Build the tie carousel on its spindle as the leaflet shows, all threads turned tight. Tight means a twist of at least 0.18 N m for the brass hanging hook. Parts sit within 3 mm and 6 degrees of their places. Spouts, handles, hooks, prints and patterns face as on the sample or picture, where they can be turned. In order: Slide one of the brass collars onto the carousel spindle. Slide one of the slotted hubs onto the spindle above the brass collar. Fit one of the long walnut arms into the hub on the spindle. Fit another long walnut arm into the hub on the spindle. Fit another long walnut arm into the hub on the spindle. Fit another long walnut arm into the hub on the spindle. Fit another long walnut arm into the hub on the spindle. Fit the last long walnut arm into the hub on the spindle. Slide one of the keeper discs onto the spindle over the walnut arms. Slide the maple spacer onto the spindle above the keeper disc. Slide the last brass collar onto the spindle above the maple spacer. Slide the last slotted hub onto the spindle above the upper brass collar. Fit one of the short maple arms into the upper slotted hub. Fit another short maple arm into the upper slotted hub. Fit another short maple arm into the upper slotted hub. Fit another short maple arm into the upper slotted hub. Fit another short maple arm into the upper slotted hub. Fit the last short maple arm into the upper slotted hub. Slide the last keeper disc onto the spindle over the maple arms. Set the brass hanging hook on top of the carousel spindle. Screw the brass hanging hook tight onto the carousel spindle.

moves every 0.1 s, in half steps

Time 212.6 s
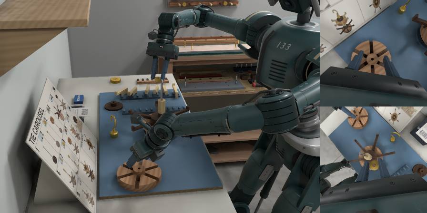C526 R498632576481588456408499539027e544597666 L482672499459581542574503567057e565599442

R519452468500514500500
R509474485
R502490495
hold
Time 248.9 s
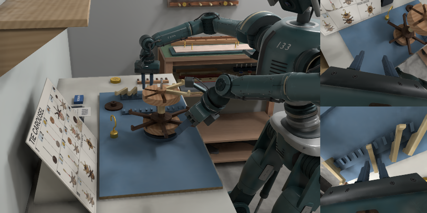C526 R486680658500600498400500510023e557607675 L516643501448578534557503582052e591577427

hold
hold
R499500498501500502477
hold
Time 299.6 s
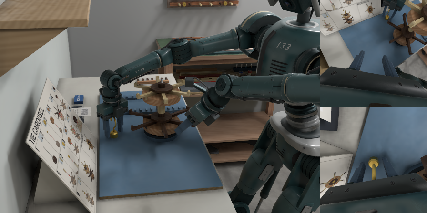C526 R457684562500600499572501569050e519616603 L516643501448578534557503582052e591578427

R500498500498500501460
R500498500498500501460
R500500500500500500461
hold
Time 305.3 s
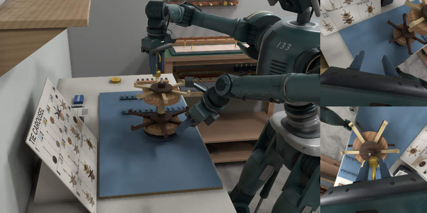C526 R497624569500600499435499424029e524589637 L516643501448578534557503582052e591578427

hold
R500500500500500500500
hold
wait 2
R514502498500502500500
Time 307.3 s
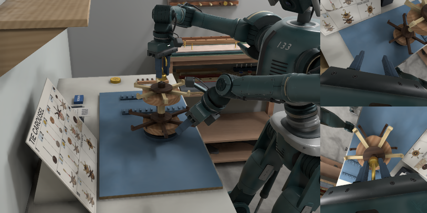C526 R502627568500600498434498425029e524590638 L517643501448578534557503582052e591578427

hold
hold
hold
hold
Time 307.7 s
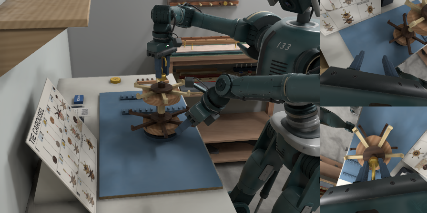C526 R502627568500600499434499425029e524590638 L516643501448578534557503582052e591578427

hold
hold
R498498501
hold
hold
R500498500
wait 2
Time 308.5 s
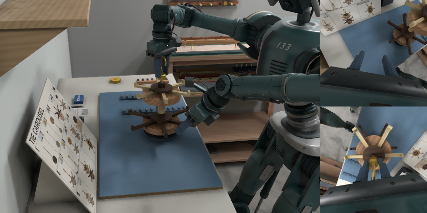C526 R502627568500600499434499425029e524590638 L516643501448578534557503582052e591578427

R500504500
R500508500
R500508500
R500508500
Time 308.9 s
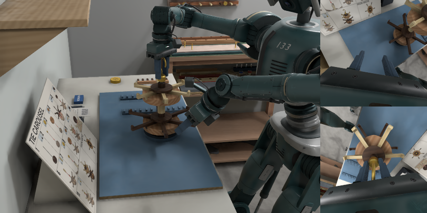C526 R501629568500600499434499425029e524591638 L516643501448578534557503582052e591578427

R500508500
R500508500
R500508500
R500510500
R501512502
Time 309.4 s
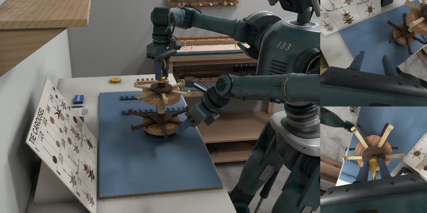C526 R501630568500600499434499425029e524591638 L516643501448578534557503582052e591578427

hold
R500500500
hold
hold
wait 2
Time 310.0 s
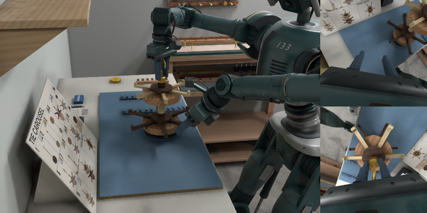C526 R501630568500600498434499425029e524592638 L516643501448578534557503582052e591578427

hold
R501494502
R503490501
R502486499
R503482497
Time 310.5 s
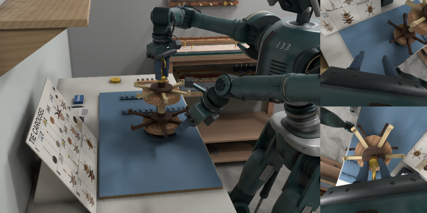C526 R502629568500600498434499425029e524591638 L516643501448578534557503582052e591578427

hold
hold
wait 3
R500504500
R500508500
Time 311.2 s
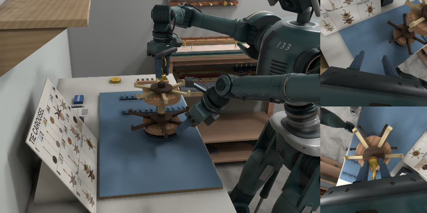C526 R502627568500600499434499425029e524591638 L516643501448578534557503582052e591578427

R500510500
R500514500
R500518500
R498500501
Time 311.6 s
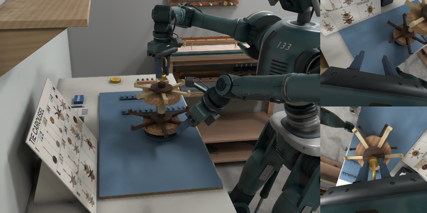C526 R502628567500600498434499425029e524591638 L517643501448578534557503582052e591578427

hold
hold
hold
hold
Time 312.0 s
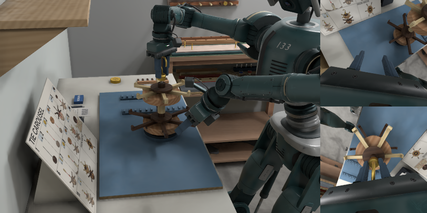C526 R502628568500600499434499425029e524591638 L516643501448578534557503582052e591578427

hold
R503498501
R505498502
hold
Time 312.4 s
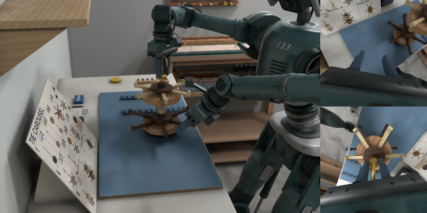C526 R502627568500600499434499425029e524591638 L516643501448578534557503582052e591578427

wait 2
R500500500
R500504500
R500508500
R500512500
R500516500
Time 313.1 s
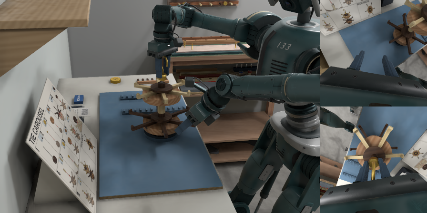C526 R502627568500600498434499425029e524591638 L516643501448578534557503582052e591578427

R498500501500500500500
R500500500
hold
hold
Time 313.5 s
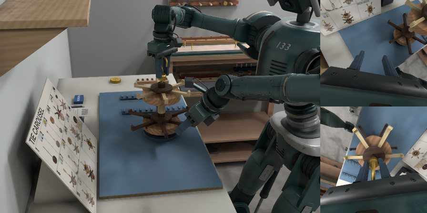C526 R502628568500600498434498425029e524591638 L516643501448578534557503582052e591578427

hold
hold
R499500503
R499498503
R499498503
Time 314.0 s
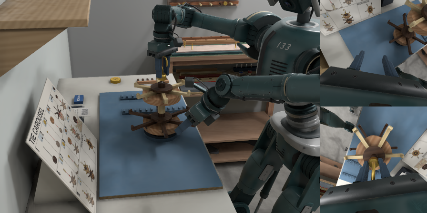C526 R502627568500600498434498425029e524591639 L516643501448578534557503582052e591578427

hold
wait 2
R500502500
R500506500
R500508500
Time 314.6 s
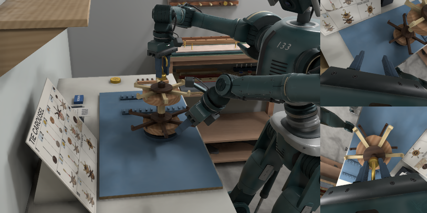C526 R502627568499600498434498425029e525591639 L516643501448578534557503582052e591578427

R500512500
R500516500501500497500
R498500501500500500500
R498500501502500499500
hold
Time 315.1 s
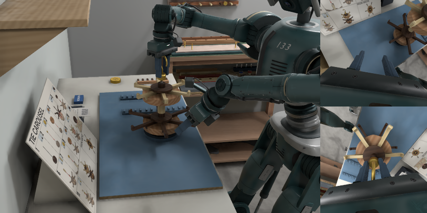C526 R502627568499600498434498425029e525591639 L516644501448578534557503582052e591578427

R502500499
hold
hold
R497500499499500498500
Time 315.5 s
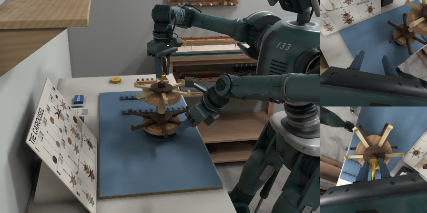C526 R502627568500600499434499425029e524591638 L516643501448578534557503582052e591578427

R496500500
R496500500
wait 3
R500504500
R500508500
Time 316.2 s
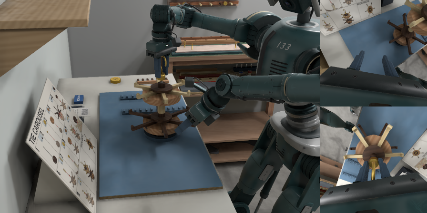C526 R501627568501600498434499425029e524591638 L516643501448578534557503582052e591578427

R500512500
R500516500
R498500501500500500500
hold
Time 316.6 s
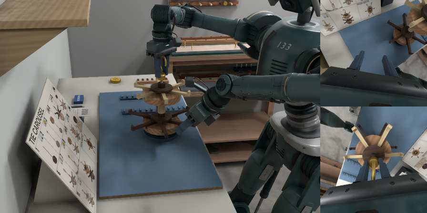C526 R501627568500600498434499425029e524591638 L516643501448578534557503582052e591578427

hold
R502500499
hold
hold
R501500497
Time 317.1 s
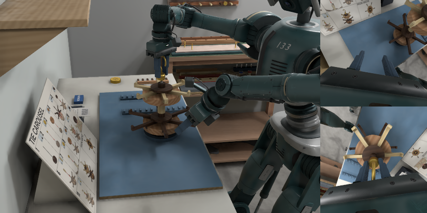C526 R501627568500600498434499425029e524591638 L516643501448578534557503582052e591578427

hold
R501500497
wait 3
R500502500
R500506500
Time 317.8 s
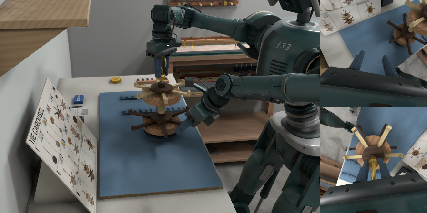C526 R501627568500600498434499425029e524591638 L516643501448578534557503582052e591578427

R500510500
R500512500
R500516500
R500500500
hold
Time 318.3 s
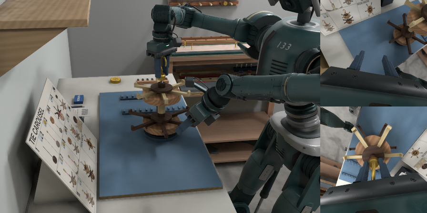C526 R501627568500600498434498425029e524591638 L516643501448578534557503582052e591578427

hold
R500500500
hold
hold
R502500499
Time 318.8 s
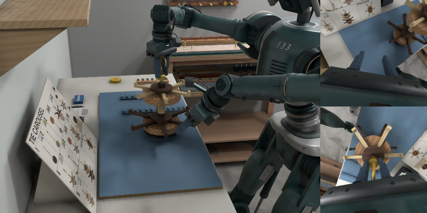C526 R501627568500600498434499425029e524591638 L516643501448578534557503582052e591578427

R504500498
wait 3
R500500500
R500504500
R500508500
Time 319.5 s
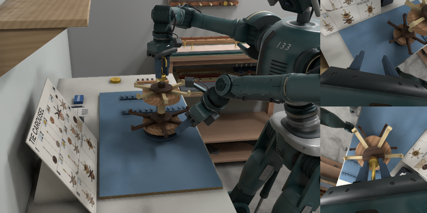C526 R502628567500600498434499425029e524591638 L516643501448578534557503582052e591578427

R500510500
R500510500
R500508500
R501508497
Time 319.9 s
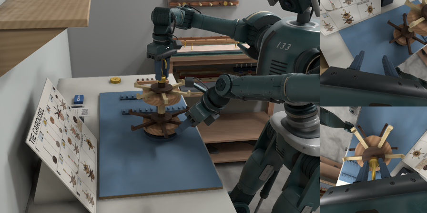C526 R502629568500600498434498425029e524592638 L516643501448578534557503582052e591578427

R501512497
R501512497
R500500500
hold
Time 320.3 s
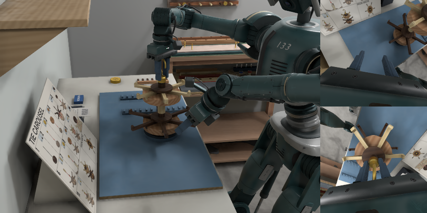C526 R502630568500600498434498425029e524592638 L516643501448578534557503582052e591578427

hold
R501500497
hold
hold
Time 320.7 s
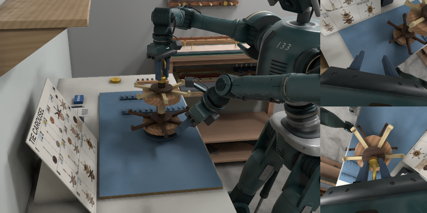C526 R502630568500600498434499425029e524592638 L516643501448578534557503582052e591578427

R503494497
R503488497501500497500
R505486498
R506482499
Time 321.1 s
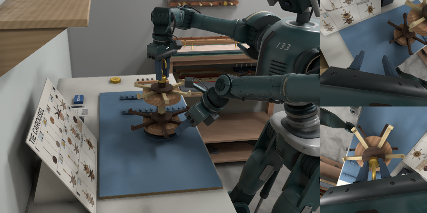C526 R502629567501600499434500425029e524592637 L516643501448578534557503582052e591578427

hold
hold
hold
hold
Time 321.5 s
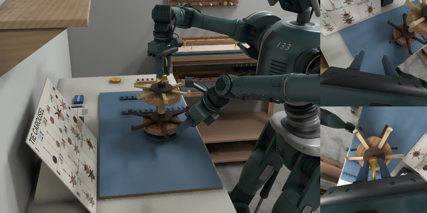C526 R503627567501600499434500425029e524591637 L516643501448578534557503582052e591578427

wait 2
R500502500
R500506500
R500508500
R500512500
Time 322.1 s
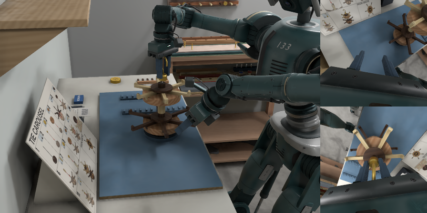C526 R503627567500600499434499425029e524591637 L516643501448578534557503582052e591578427

R500516500
R498500501500500500500
R498500501
hold
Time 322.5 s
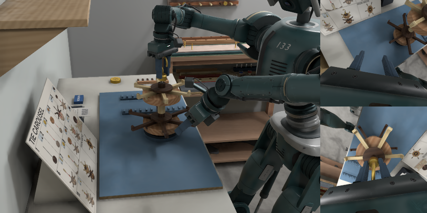C526 R502628567500600499434499425029e524591637 L516644501448578534557503582052e591578427

hold
hold
hold
R503498503
hold
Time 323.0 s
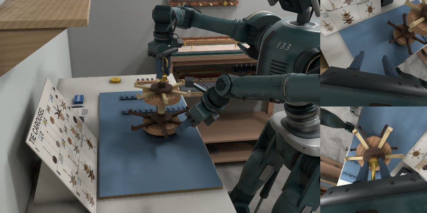C526 R503628567500600499434499425029e524591638 L516643501448578534557503582052e591578427

R502498504
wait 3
R500502500
R500504500
R500508500
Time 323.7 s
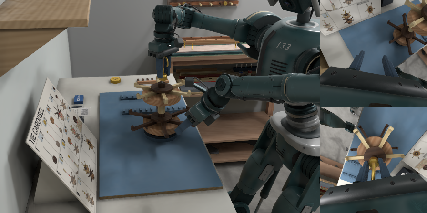C526 R503627568500600499434499425029e524591638 L516643501448578534557503582052e591578427

R500512500
R500516500
R500500500
hold
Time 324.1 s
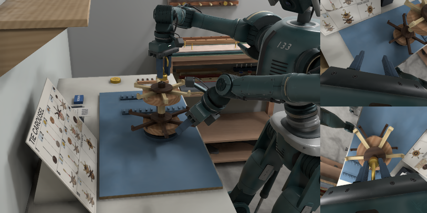C526 R503627568500600499434499425029e524591638 L516643501448578534557503582052e591578427

hold
hold
hold
hold
R501500502
